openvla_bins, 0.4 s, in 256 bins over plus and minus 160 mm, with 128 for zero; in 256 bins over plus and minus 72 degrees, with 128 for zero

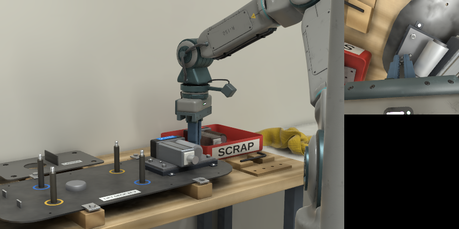R 53 78 1344, 0 98 19, -40 17 -90, 8. Camera 1192, 0 -98 -19

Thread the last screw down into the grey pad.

129 127 128 127 39 110 54
